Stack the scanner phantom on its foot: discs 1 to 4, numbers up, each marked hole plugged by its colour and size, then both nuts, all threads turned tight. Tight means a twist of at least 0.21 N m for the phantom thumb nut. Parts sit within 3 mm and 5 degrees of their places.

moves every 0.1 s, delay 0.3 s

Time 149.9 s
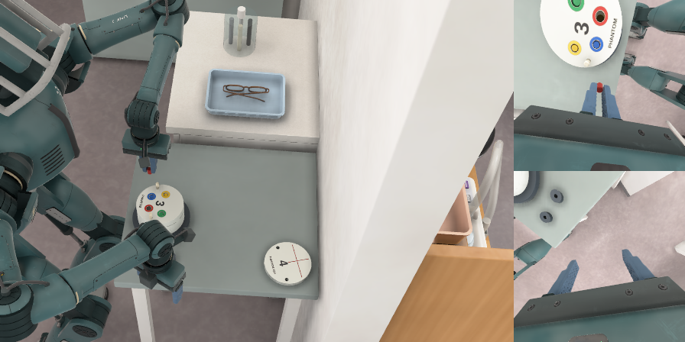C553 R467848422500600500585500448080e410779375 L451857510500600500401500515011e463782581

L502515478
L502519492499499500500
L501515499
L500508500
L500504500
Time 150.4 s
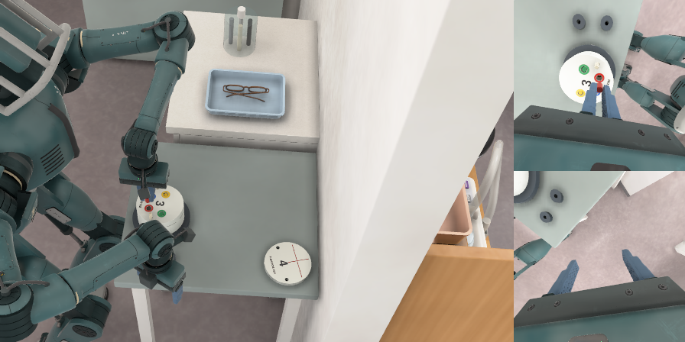C553 R467848422500600500585500448080e410779375 L452855487500600501400500510011e466781558

hold
L500501501
hold
L500500500
hold
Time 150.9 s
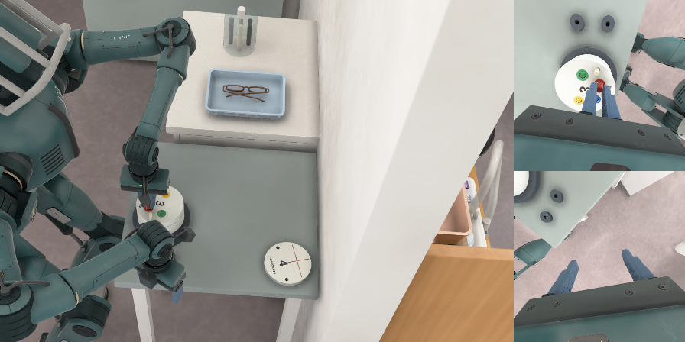C553 R467848422500600500585500448080e410779375 L453859487500600500400500509011e467784557

hold
L500501500
L500502501
L500503501
L500505500
L500508500
L500509500
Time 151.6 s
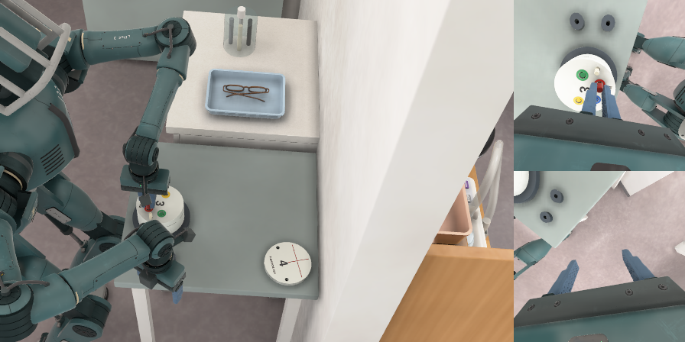C553 R467848422500600500585500448080e410779375 L453860487500600500400500509011e467784557

L500506500
hold
hold
R510503505500504497500 L500501500500500500507
R523507510500508494530 L500500501500499500500
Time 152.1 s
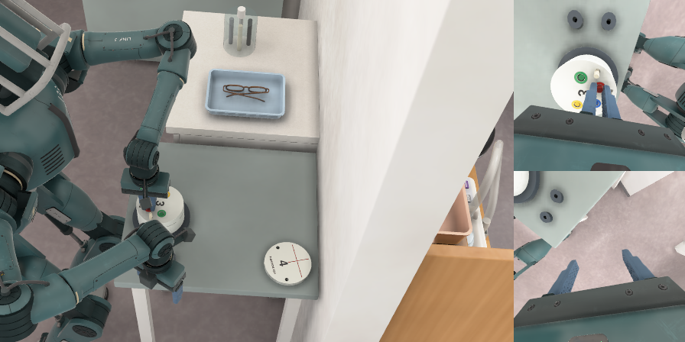C553 R467848422500600500585500448080e410779375 L453863487500600500400500509011e468786557

R538511517500514491500e526494517 L502494506500498500500
R550514523501519487500e534494524 L506487514500496500540
R557515527502521484500 L513486532500494500540
R560516528503522484500 L519489548500492500540
R560516528505522483500 L523490557500491500540
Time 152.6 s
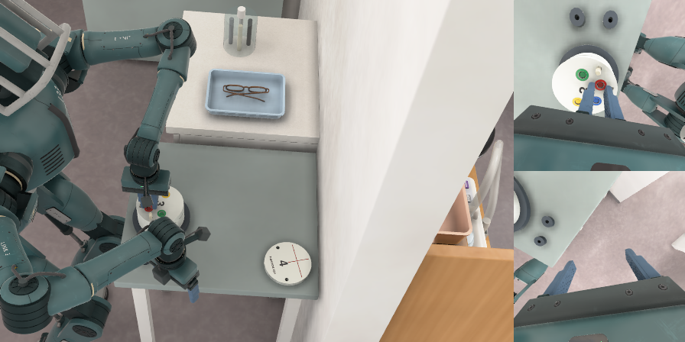C553 R479852427510599499576491435095e417778379 L453861488500600500400500507022e467785558

R560516528506522483500 L523490559500490500535
R559515527507521483500e532513536 L523490558500490500500e474497556
R560515527509521483500e530517538 L523490558500490500500e470498552
R560515527510520482500 L523490558501491500500
R559515527511519482500 L523490559501491500500
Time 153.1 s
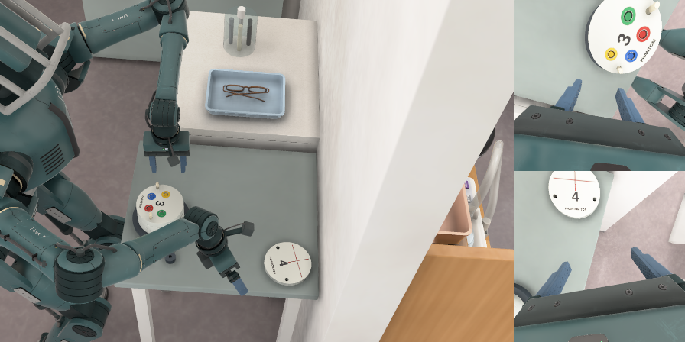C553 R511861441537593495539480410110e437781395 L465855515500600500400500491067e461783585

R558514527511518483500 L523490558501491500500
R555513525512517483500 L522491555500491500500
R543510520510513486500 L517493543500493500500
R529507513507509491500 L511495528501495500500
R516505506504505495500 L506497513
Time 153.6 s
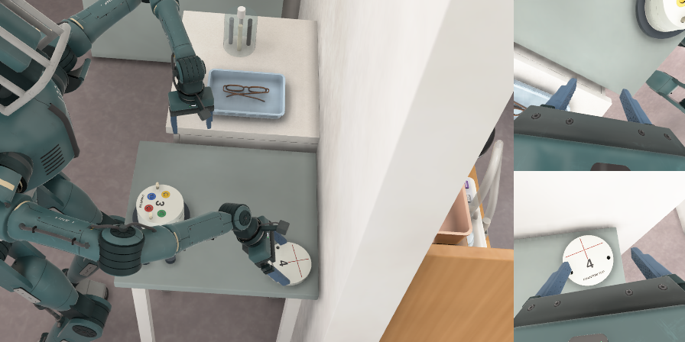C553 R542869455562578493500491400110e451794416 L477850546500600500403500474080e445785610

R506505501 L502499504
R501504499
R500502500 L500500499500500500500
Le500496499
L500500500
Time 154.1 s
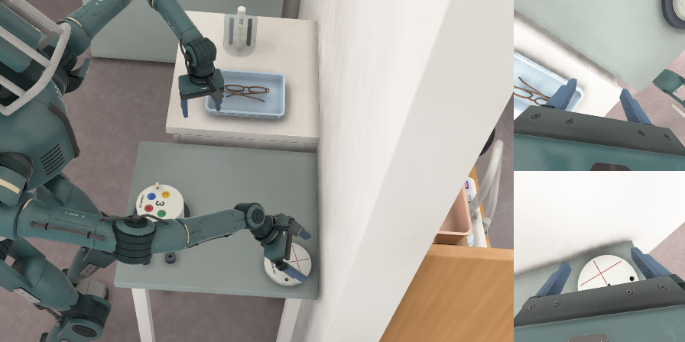C553 R553873460570571492488500401110e455804428 L482848556500600500405500468080e438787617

hold
hold
hold
R501505498
R501511497
R500517498
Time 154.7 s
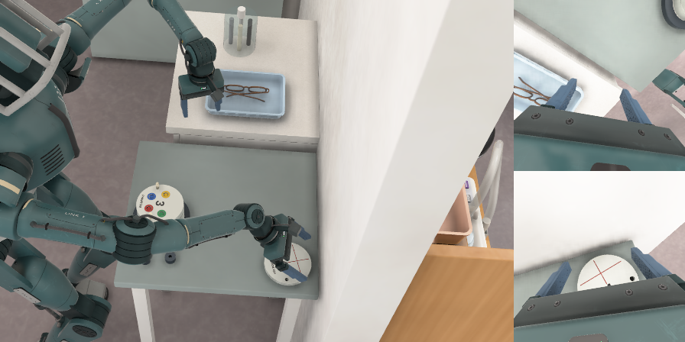C553 R553873460570571492488500401110e455805429 L482848556500600500405500468080e438786616

R498519500
R489513501e499498496
R479506502
R473501502
R470502503
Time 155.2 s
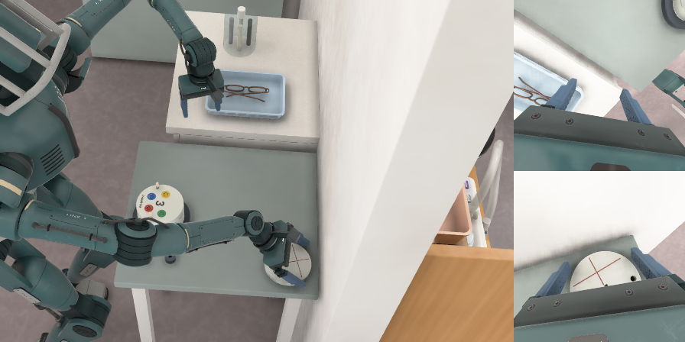C553 R552880459570571492488500401110e455809430 L482848556500600500405500468080e438786616

R469502503
R471503502
R477503502
R484503501
R491503501
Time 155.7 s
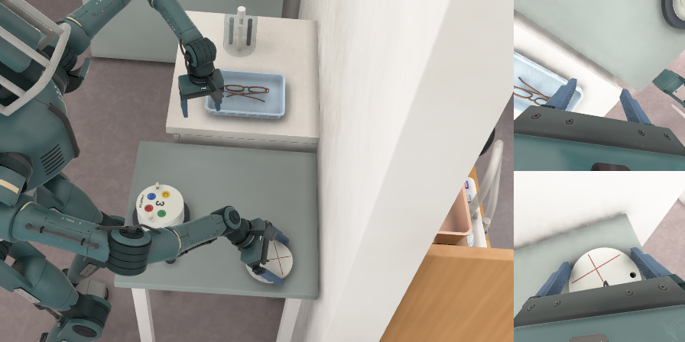C553 R538880461570570492488500401110e453803421 L482848556500600500405500468080e438786616

hold
hold
hold
R502497500 L505503491499500500500
R504491500499498501500e501490503 L511506480497501499500
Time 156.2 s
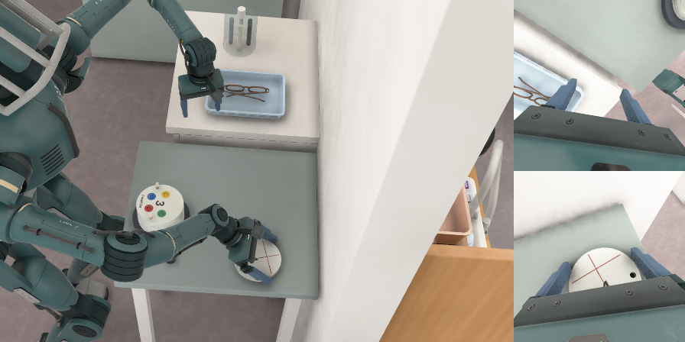C553 R532880461570570492488500401110e452802417 L482848556500600500405500468080e438786616

R503488499496492505500e500483501 L518511465495502499500
R499489498493484509500e497485493 L523515455493503499500
R495492494492476512500e494490484 L526516450492503498500
R491495491491472514470e492490482 L526516449492503497500
R489496489492470513500 L525515451492503497500
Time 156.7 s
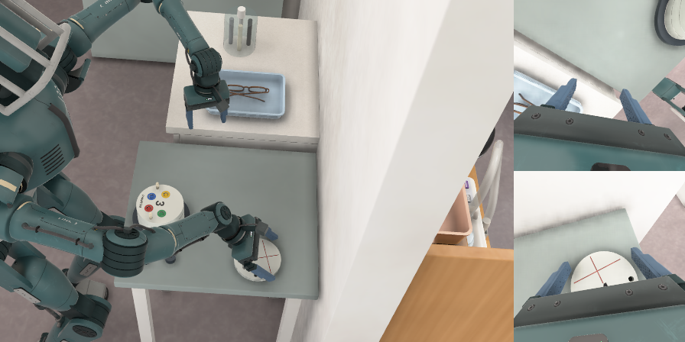C553 R533877461567574495497496400110e452798417 L487852546501600495405499470080e444786611

R489496489494469512500 L525514453492503498500
R488498487495469510500 L525514453492503498500
R487498487497468509500 L525515452492503497500
R486498486498465508500 L526516449491503497500
R486497486501463507500 L527516448491503497500
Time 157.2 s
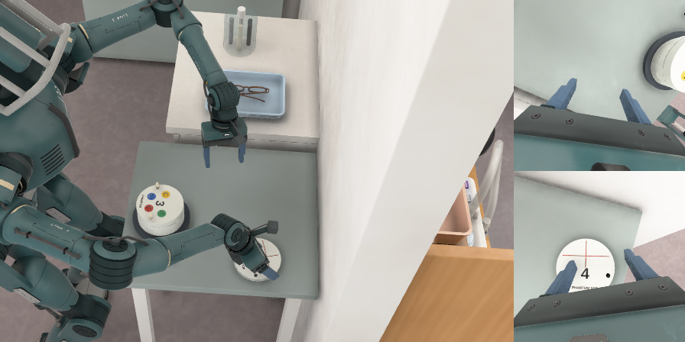C553 R528874456546588514549489413082e448794408 L500860519503598481403498475080e458790594

R486498486503463505500 L528516446491503497500
R489500490504468503500 L528516447492503497500
R493503495503476502500 L525515452492503497500
R496502499502487501500 L519511463494502497500
L513507477496501497500
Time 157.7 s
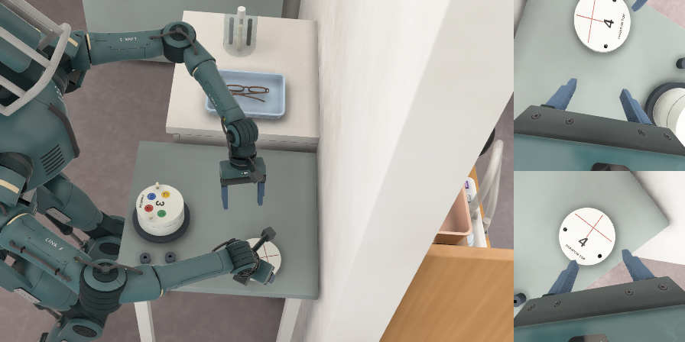C553 R521873448518591536591498459080e444802400 L514869492505594466402498481080e467801572

L507502488
L502501497
hold
hold
hold
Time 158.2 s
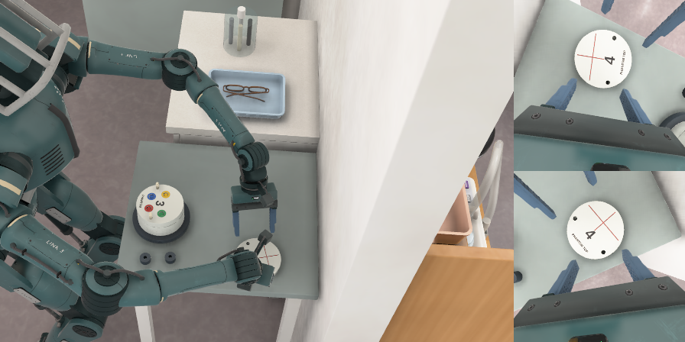C553 R519873448511590541597500475080e444806401 L521873477507591458401500484080e469808556

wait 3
R501505501 L501504499
R501510502 L501509498
R500515501 L500515498
R500517501 L500517499
R500516501 L500515499
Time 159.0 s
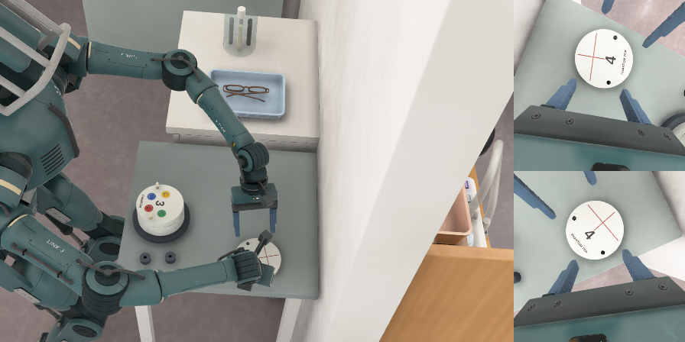C553 R519874448511591541597500475080e444806401 L521874477507591458401500484080e469809556

R500513501 L500512499
R500507500 L501507499
R500502502 L500502497
R500502505 L500501495
R500502508 L500501493
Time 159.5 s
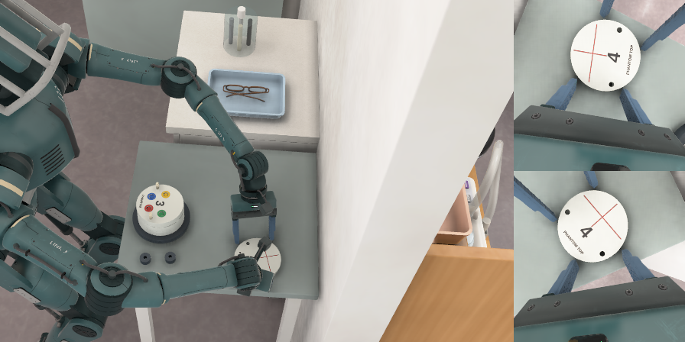C553 R519882449511591541597500475080e445810403 L521882477507591458401500484080e468813553

R501502509 L500501493
R500501508 L500500493
R500496508 L499495493
R497489509 L497488494e502490501
R491478512501500499500 L491478497498501500500
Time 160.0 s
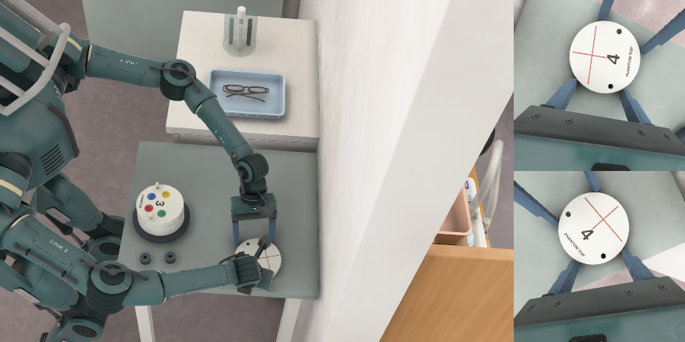C553 R519882449511591540597500474081e445810404 L521882476507591459401500484080e468813551

R484472514501501500500 L485472500498503500500
R477474517502502500500 L478474502498504500500
R472479518502502500500 L474478504498505500500
R469481520502503500500 L471481505498505500500
R466480521502503500500e489480486 L469480507498505500500
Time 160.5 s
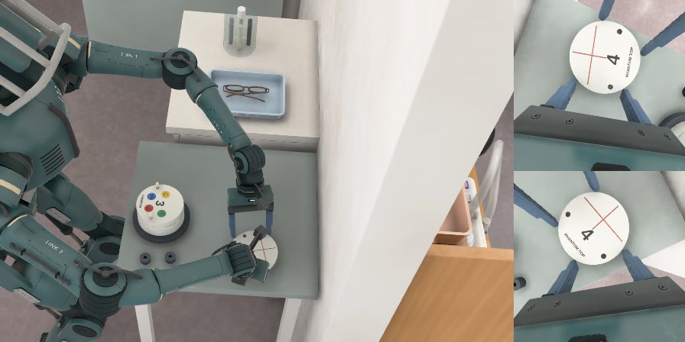C553 R515873452512591539596499471081e444805400 L517873477506591460401500485081e469808556

R464479522502503500500e488479487 L466480508498506501500
R462479522502503500500e487479488 L464478508498507501500
R459479523503504500500 L462478509498507500500
R457477524503504500500 L459477510498507500500
R454479526502504500500 L456479511498508501500
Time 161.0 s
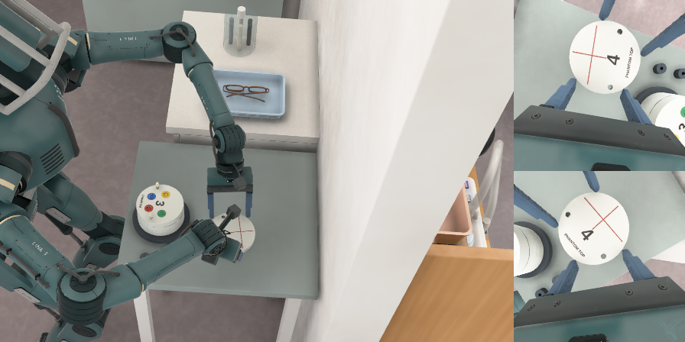C553 R498864459516592537593499463081e436795391 L502864485503591459400500493081e468799571

R452484527502504500500 L454484512498508501500e489489525
R450491528502504500500 L452491513498508501500e488492525
R449497528503504500500 L451497513497508501500e487496525
R453500527503504500500 L454501512497508501500
R458501525503503500500 L458502510498508501500
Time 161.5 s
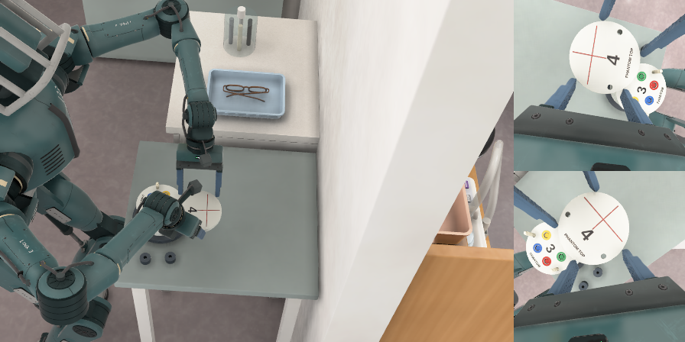C553 R475855469520592535588499453081e430785386 L482854494499592460400501503081e463793586

R470500519502501499500 L469501506498506501500
R481500515502500499500 L479500501
R492499510 L488499497
hold
L497498494
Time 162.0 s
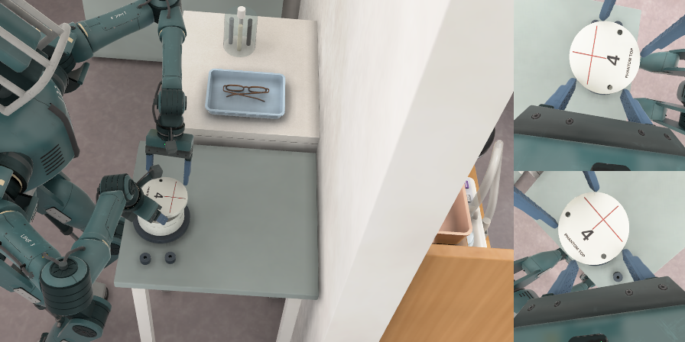C553 R454855478523592533583499445081e432781389 L463855503495592460401500513081e457791597

hold
L497499494497502500500
hold
L497499494
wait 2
R501499506 L497499495
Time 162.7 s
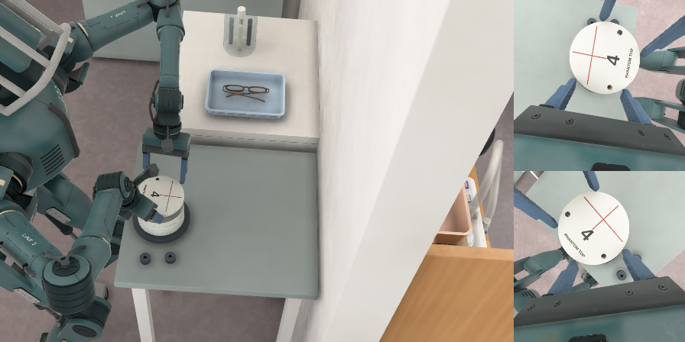C553 R452856479523592533583499444081e432781390 L461855503495591460401500513081e456792598

R501500506502497499500 L496500495
R501501505 L496502495
R501501505 L497503495
R501502505 L497503495
R501502506 L497503495
R501502505 L497502495
L497501495
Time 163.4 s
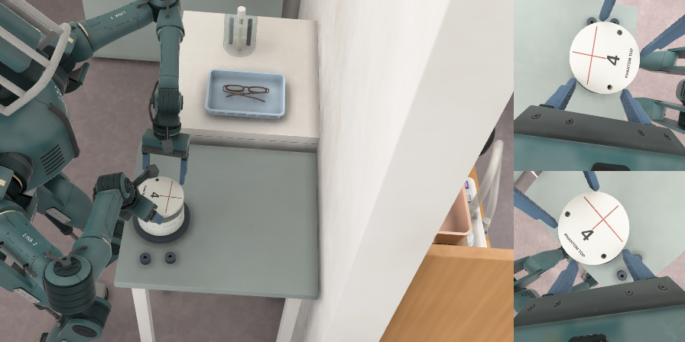C553 R452857479523592533583499445081e433781390 L461856503495591459401500513081e456792599

L497501495
R502499505
L498500495
hold
hold
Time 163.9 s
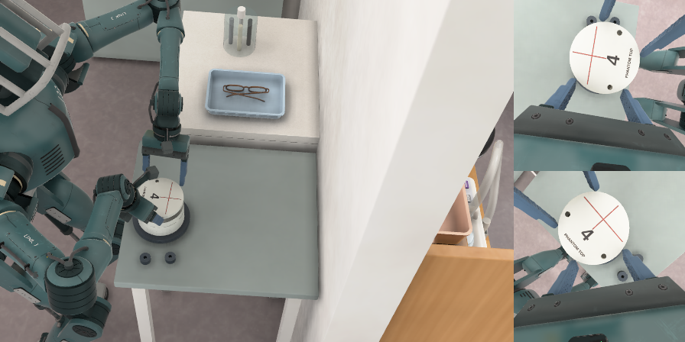C553 R452858479522592533583499445081e433782390 L461857503495591459401500513081e456793599

L497499495
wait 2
R501499505502497499500 L497500495
R501500505 L497502495497501500500
R501504505e502501502 L497505495
R501508506 L497508495
R501508505 L497509495
R501507505 L497507494
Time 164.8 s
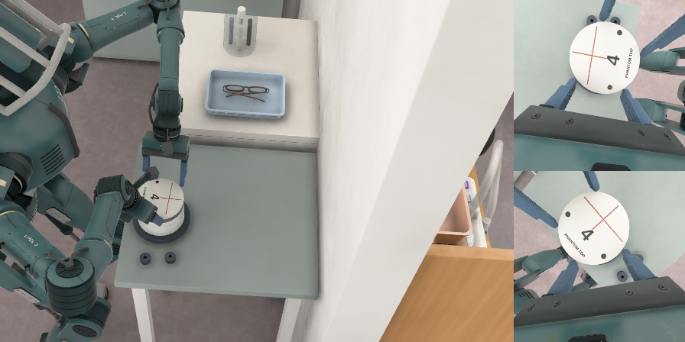C553 R452859479522592533584499445081e433783390 L461858503495591459401500512081e456793599

L497504495
hold
hold
hold
hold
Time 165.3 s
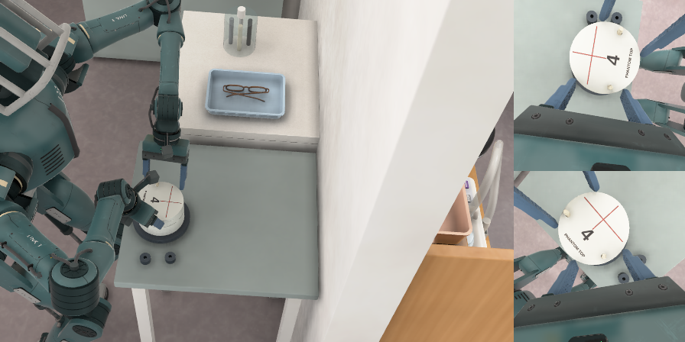C553 R452862479522592533584499445081e434785391 L461862503495591458401500512081e456795599

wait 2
R501500503501498499507 L498500497499502501506
R500499501 L499499499
R498497497 L501497503
R498494494500497499500 L502494507
R501492492495487498500 L504489512502497500500
R506493491489476496460 L507485520506494502492
R515501486485467494460e502484508 L514486536511490503500e487484514
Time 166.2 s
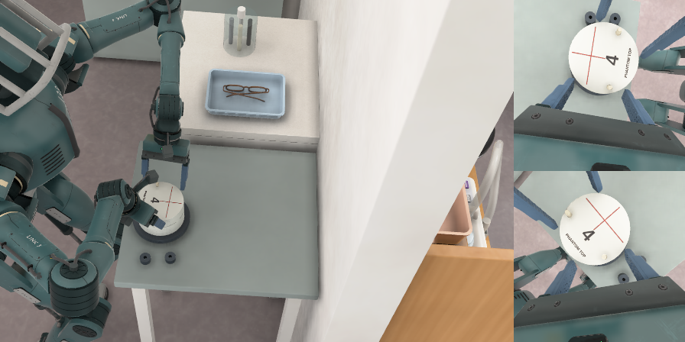C553 R452862479523591534584499446088e434785390 L461861504494590458401499514087e456796599

R521510480483461494460 L521488553514487503500e481484519
R525514476482456496468 L524489563515485502500
R525514476483454498500 L525489565515485502500
R523517478484453499500 L525488566516484501500
R519520481485453501500 L525488565516484501500
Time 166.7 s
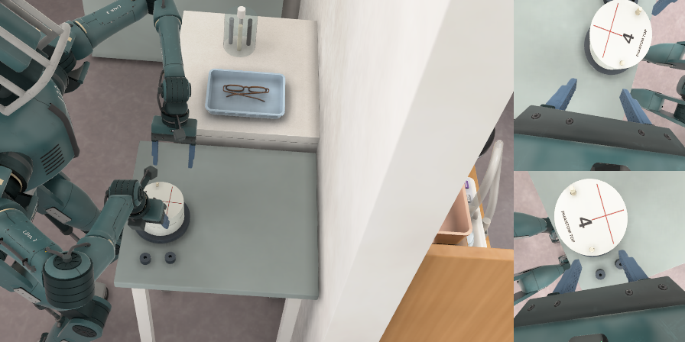C553 R457861472516596524599486492064e433778392 L467855519496595470400496500079e449790606

R512521487488458502500e514507516 L519491552513487500500e487494509
R506521492491466503500 L514494537509491499500
R502515496494480502500 L507496520506495499500
R500509499498492501500
R500504500
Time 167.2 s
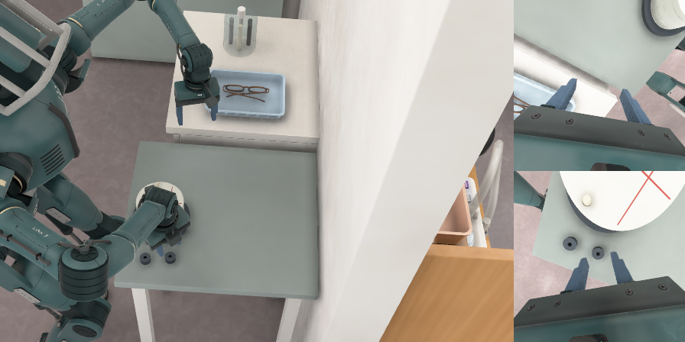C553 R467871461502600505572495569041e439782397 L480849551499600495404498472079e439787616

R500502500
R500501500
hold
hold
hold
